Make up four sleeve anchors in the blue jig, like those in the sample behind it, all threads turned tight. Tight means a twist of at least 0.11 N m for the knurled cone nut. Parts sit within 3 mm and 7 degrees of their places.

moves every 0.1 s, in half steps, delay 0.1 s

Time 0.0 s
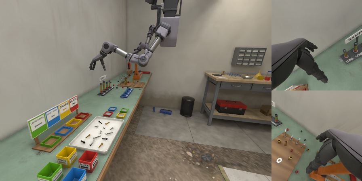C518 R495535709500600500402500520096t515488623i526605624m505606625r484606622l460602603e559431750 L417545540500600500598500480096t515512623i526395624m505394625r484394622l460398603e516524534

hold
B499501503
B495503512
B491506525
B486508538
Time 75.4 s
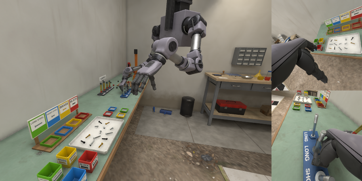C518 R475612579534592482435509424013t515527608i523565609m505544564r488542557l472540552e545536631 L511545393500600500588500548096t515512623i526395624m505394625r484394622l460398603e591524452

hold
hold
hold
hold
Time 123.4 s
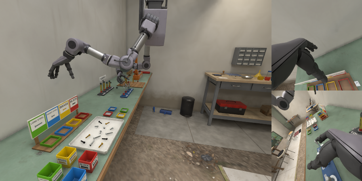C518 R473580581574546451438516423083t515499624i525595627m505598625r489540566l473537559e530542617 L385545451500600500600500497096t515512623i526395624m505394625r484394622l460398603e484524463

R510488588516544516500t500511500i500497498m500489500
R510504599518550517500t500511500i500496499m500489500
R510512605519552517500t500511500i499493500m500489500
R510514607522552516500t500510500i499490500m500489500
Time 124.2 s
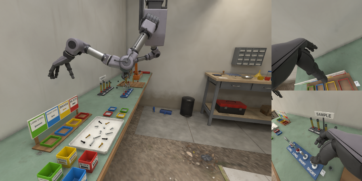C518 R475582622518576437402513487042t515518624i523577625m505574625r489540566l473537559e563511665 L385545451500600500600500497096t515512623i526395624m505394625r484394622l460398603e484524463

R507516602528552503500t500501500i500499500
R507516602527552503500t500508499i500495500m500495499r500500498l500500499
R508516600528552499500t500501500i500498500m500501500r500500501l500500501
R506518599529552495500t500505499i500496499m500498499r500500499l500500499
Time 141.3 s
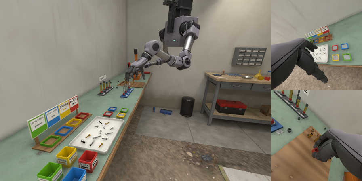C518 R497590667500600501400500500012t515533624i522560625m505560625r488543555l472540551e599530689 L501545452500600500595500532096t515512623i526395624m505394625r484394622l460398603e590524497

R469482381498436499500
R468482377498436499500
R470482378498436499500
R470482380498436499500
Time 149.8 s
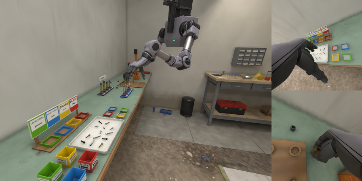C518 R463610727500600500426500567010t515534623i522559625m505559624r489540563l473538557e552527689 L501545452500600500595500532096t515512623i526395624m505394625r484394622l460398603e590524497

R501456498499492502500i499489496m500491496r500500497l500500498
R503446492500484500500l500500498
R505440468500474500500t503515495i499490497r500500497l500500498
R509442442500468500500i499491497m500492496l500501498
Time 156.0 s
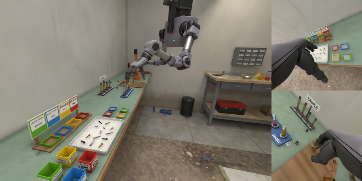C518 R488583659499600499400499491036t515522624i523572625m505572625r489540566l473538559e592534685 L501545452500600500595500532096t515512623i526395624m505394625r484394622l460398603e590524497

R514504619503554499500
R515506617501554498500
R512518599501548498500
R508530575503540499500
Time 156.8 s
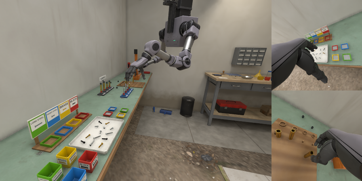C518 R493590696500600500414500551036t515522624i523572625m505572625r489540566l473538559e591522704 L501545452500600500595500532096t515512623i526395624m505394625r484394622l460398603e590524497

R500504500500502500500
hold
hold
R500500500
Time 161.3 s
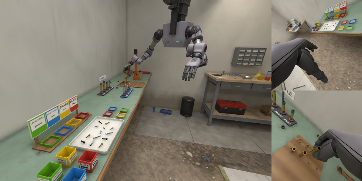C518 R470578679500600501400500505010t515534624i522560625m505559625r488543556l472540550e548514740 L594545469500600500568500573096t515512623i526395624m505394625r484394622l460398603e650524550

Rt501513496
Rt501512496m500494498
hold
Rt501510497i500494498m500495498
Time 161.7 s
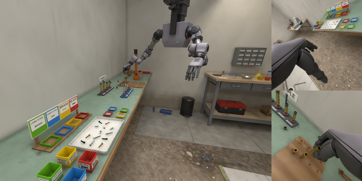C518 R470578677500600501400500502010t515535624i522560625m505559625r488543556l472540550e544514741 L598545471500600500566500575096t515512623i526395624m505394625r484394622l460398603e653524554

Rt501509497
Rt501508498
Ri500495499
R500500500m500496498
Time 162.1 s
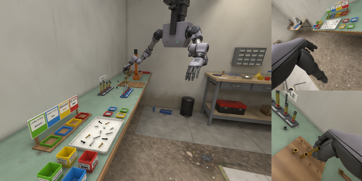C518 R470578677500600501400500502010t515534624i522560625m505559625r488543556l472540550e544514741 L598545471500600500566500575096t515512623i526395624m505394625r484394622l460398603e653524554

hold
Rt500507498m500497499
R501494498500498500500t500506498i500496499
R503482492500494500500
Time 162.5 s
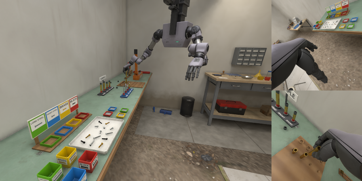C518 R470578677500600501400500502011t515534624i522560625m505559625r488543556l472540550e544514741 L598545471500600500566500575096t515512623i526395624m505394625r484394622l460398603e653524554

R505470480500486500500t501505499i500497499m500497499l500500501
R506462453500476500500r500499501
R505464424500466500500m500498499l500499501
R506474396498458499500i500498499l500499501
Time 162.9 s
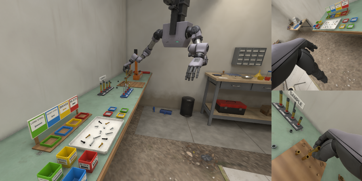C518 R471572670500600501401500489011t515533624i522560625m505559625r488542556l472540551e542512742 L598545471500600500566500575096t515512623i526395624m505394625r484394622l460398603e653524554

R507486382498456499500t500504499r500500501
R508490374500454500500r500500502l500500501
R508492374500452500500t500505498l500500501
R507490375500452500500i500497499
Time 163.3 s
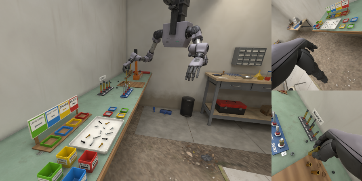C518 R472569645500600500410500457011t515533624i522560625m505559625r488542558l472539552e547529721 L598545471500600500566500575096t515512623i526395624m505394625r484394622l460398603e653524554

R506490379500454500500t500506498m500497499r500500499
R506490377500452500500t501509497i500495498m500496498l500500499
R507490380500452500500t501512497i500494498m500494498r500500498
R508490378498454499500t501513496i500493498m500494497r500501498
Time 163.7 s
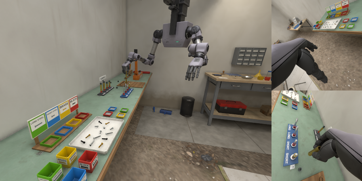C518 R474567618500600501430501428010t515534624i522560625m505559625r488542558l472539552e548539692 L598545471500600500566500575096t515512623i526395624m505394625r484394622l460398603e653524554

R507490375498454499500t501513496m500493497l500501499
R507490375500454500500t501512496m500494497
R506496384499454502500t501511497
R505510406497460501500t501510497i500494498m500495498
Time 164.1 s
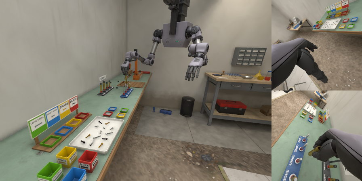C518 R475565591500600501459501409010t515534624i522560625m505559625r488543556l472540551e544537665 L598545471500600500566500575096t515512623i526395624m505394625r484394622l460398603e653524554

R504522432498468499500i500495498
R503528467500480500500t501509497m500496498
R501526490500490500500
R500518500500496500500
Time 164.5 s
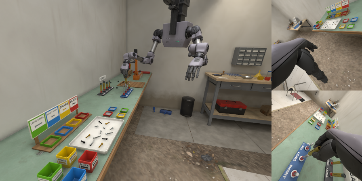C518 R476570579500600501479501402010t515534624i522560625m505559625r488543556l472540551e541532653 L598545471500600500566500575096t515512623i526395624m505394625r484394622l460398603e653524554

R497508501t501510497m500495498
Rt502512496i500494498
Rt502513496m500494498
hold
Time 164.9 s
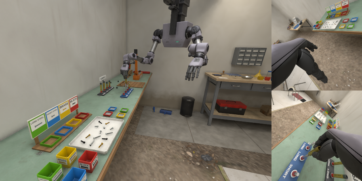C518 R476572579500600501480501402010t515534624i522560625m505559625r488543556l472540551e540532653 L598545471500600500566500575096t515512623i526395624m505394625r484394622l460398603e653524554

Ri499493498
R500502500499500502500
R500512500497500503500t501511497
R500522500496500505500
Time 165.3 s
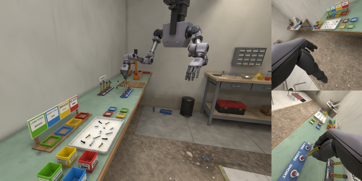C518 R476572579500600500480500402010t515534624i522560625m505559625r488543556l472540551e540532653 L598545471500600500566500575096t515512623i526395624m505394625r484394622l460398603e653524554

R497528501t501510497i500494498m500495497
R500536500t501509497i500495498m500496498
R500552500t501508498i500496499
R500564500
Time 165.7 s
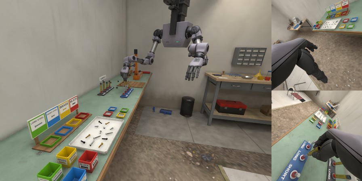C518 R475579579498600499480498402010t515534624i522559625m505559625r488543556l472540551e542533654 L598545471500600500566500575096t515512623i526395624m505394625r484394622l460398603e653524554

R500570500t501509497
R500562500i500495498
R500544500t500508498
R500526500
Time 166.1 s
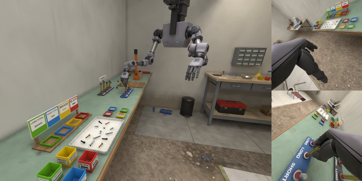C518 R475593579498600499480498402010t515534624i522560625m505559625r488543556l472540551e541533653 L598545471500600500566500575096t515512623i526395624m505394625r484394622l460398603e653524554

R500510500t501510497i500495498
Rt501511497
Rt501510497i500495499
Rt501510497
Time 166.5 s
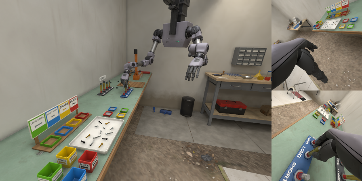C518 R476595579498600499480498402010t515534624i522560625m505559625r488543556l472540551e541532653 L598545471500600500566500575096t515512623i526395624m505394625r484394622l460398603e653524554

Rt501506498i500497499m500497499
R500498500t500501500i500499500m500499500
Rt500499500i500500499m500501500
R500496500i500501500
R500490500t500499500m500501500
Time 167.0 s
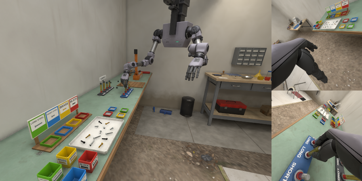C518 R476595579498600499480498402012t515533624i522560625m505560625r488543556l472540551e541532653 L598545471500600500566500575096t515512623i526395624m505394625r484394622l460398603e653524554

R498478499i500502500m500501500
R500462500t500496500i500504500m500504500
R500442500t500493500i501508500m500508500r500498504l500498503
R501432511500496500500t500491500i501510500m500510500r500497506l501498505
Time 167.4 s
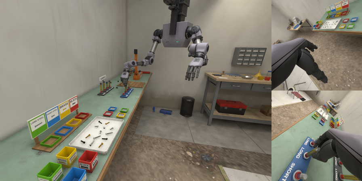C518 R475590579497600499480498402016t515531624i522563625m505562625r488543556l472540551e541533654 L598545471500600500566500575096t515512623i526395624m505394625r484394622l460398603e653524554

R497434533501486498500t500493500i501507500r500497507l501498506
R493452563503476499500m500504500r500499506l500499505
R490488598503468499500
R490516621501466498500
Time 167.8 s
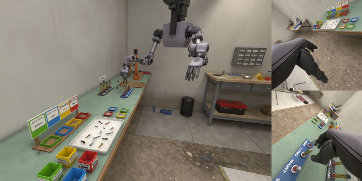C518 R475578584498600499486498401034t515522624i523572625m505571625r489540563l473538557e539534660 L598545471500600500566500575096t515512623i526395624m505394625r484394622l460398603e653524554

R489526630501466498500r500500501l500500501
R489526631501464498500
R488524627501466498500
R488524627501466498500
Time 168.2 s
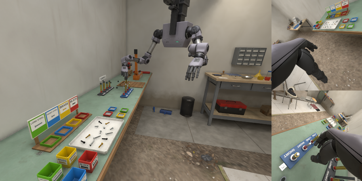C518 R473581612498600499515500401036t515521624i523572625m505572625r489540566l473538559e531533686 L598545471500600500566500575096t515512623i526395624m505394625r484394622l460398603e653524554

R489524631501466496500
R489524630501466498500
R489524630501466498500
R491528619501468498500
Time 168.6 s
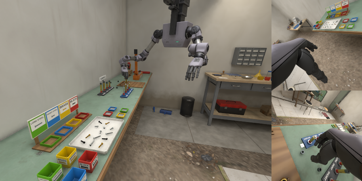C518 R471586640499600499539500408036t515521624i523572625m505572625r489540566l473538560e523524708 L598545471500600500566500575096t515512623i526395624m505394625r484394622l460398603e653524554

R491536600501470498500
R494542574503476499500
R499538540503484499500
R501530515502490501500
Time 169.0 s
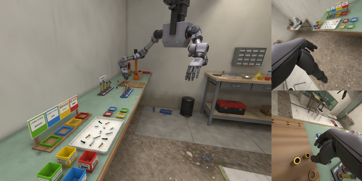C518 R469593662500600500558500419036t515521624i523572625m505572625r489540566l473538560e519518714 L598545471500600500566500575096t515512623i526395624m505394625r484394622l460398603e653524554

R500518500500494500500
R498510499
hold
hold
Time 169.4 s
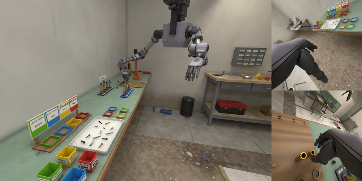C518 R469598664500600500562499422036t515521624i523572625m505572625r489540566l473538560e519520710 L598545471500600500566500575096t515512623i526395624m505394625r484394622l460398603e653524554

R500508500t500501500m500499500
R499520497t500505500i500497500m500496500
R497534497501500503500t500508500i499493500m500492500
R499542497t500510500i499490500m500490500
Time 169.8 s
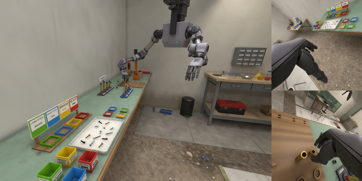C518 R469600664500600500562500422033t515523624i523572625m505571625r489540566l473538560e519521708 L598545471500600500566500575096t515512623i526395624m505394625r484394622l460398603e653524554

R501538498t500504500i499490500m500495500
R501524498t500504500i500496500m500495500
R499512502t500503500i500497500
Rt501504499m500498499
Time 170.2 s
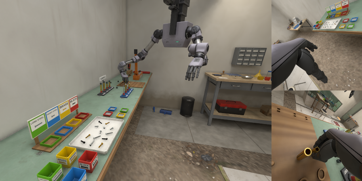C518 R469608663499600500562501422016t515530624i522561625m505562625r489540566l473538560e519523702 L598545471500600500566500575096t515512623i526395624m505394625r484394622l460398603e653524554

Rt501509497i500495498m500497498r500501498l500500498
Rt501507497i500496498r500500497
Rt501507498i500494498m500497499r500500497l500500497
Rt501509498i499493498m500496499r500500497
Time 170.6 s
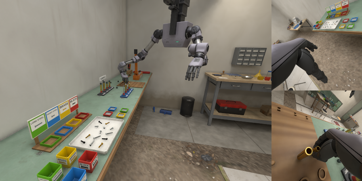C518 R469608663499600500562501422011t515534624i522561625m505559624r489540564l473538558e519523701 L598545471500600500566500575096t515512623i526395624m505394625r484394622l460398603e653524554

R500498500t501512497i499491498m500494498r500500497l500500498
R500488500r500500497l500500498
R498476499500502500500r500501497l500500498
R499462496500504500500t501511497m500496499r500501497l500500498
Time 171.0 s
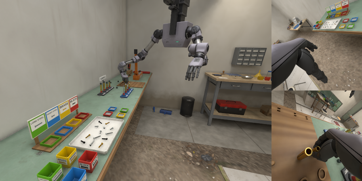C518 R469607663499600500562501422010t515534624i522560625m505558624r489540560l473538555e519523702 L598545471500600500566500575096t515512623i526395624m505394625r484394622l460398603e653524554

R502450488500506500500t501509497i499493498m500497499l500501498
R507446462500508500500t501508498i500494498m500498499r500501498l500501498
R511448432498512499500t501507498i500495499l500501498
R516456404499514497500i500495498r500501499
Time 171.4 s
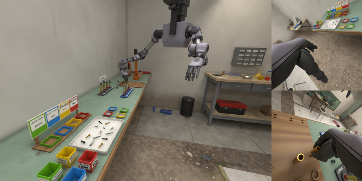C518 R469598660499600501559501419010t515533624i522560625m505558625r488541557l473538553e520521710 L598545471500600500566500575096t515512623i526395624m505394625r484394622l460398603e653524554

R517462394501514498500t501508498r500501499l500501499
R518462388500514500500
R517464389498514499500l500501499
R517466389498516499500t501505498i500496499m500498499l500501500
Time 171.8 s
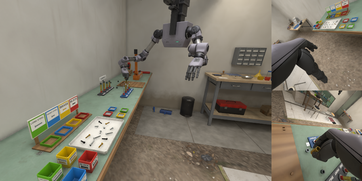C518 R473589637500600501550501413011t514533624i522560625m505558624r488543556l472539551e523526701 L598545471500600500566500575096t515512623i526395624m505394625r484394622l460398603e653524554

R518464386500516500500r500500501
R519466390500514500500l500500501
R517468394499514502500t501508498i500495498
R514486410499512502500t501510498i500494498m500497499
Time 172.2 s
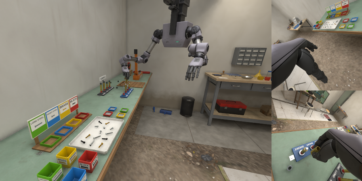C518 R477581614500600500540500408011t515533624i522560625m505558624r488543556l472540551e528532683 L598545471500600500566500575096t515512623i526395624m505394625r484394622l460398603e653524554

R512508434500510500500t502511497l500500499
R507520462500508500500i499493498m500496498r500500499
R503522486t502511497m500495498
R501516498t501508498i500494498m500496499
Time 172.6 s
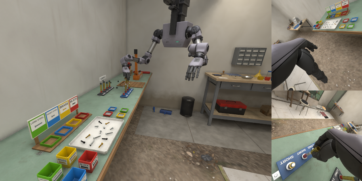C518 R479581598500600500532500405010t515534624i522560625m505558624r488543556l472540551e532533669 L598545471500600500566500575096t515512623i526395624m505394625r484394622l460398603e653524554

R500510500m500497499
Rt501507498
Ri500495499m500498499
R500500500500502500500t500506498i500496499
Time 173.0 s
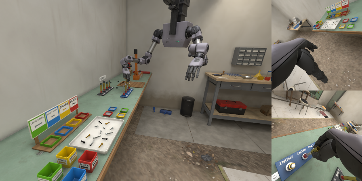C518 R479584598500600500532500405010t515533624i522560625m505558625r488543556l472540551e532533668 L598545471500600500566500575096t515512623i526395624m505394625r484394622l460398603e653524554

Rr500500501
Rm500499499l500500501
R500502500t501505499
R501512498496500499500t501506499m500498499
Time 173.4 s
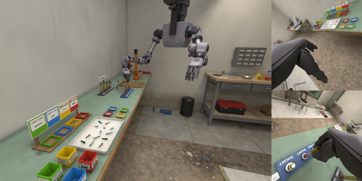C518 R479584598500600500531500405011t514533624i522560625m505558625r488543556l472540551e532533668 L598545471500600500566500575096t515512623i526395624m505394625r484394622l460398603e653524554

R499522496495500496500t501507498i500495498m500497499
R499530497
R498532499l500500499
R500548500r500500499
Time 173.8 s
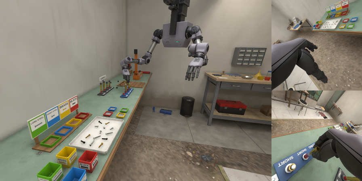C518 R479588598502600498531498405011t515533624i522559625m505558624r488543557l472540552e532533668 L598545471500600500566500575096t515512623i526395624m505394625r484394622l460398603e653524554

R500560500t501508498
R500552500t501509498i500494499m500497499
R500534500t502511497i499493498m500496498
R500516500t502512497m500495498
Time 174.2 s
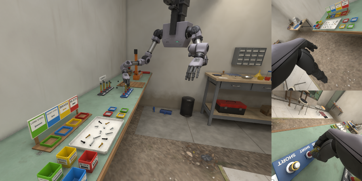C518 R479599598502600498531498405011t515533624i522560625m505558624r488543556l472540551e531532665 L598545471500600500566500575096t515512623i526395624m505394625r484394622l460398603e653524554

Rt501507498i500495498m500497499
Rt501506498m500498499
Rt501505499i500496499r500500501
R500500500t500504499i500497499m500499499l500500501
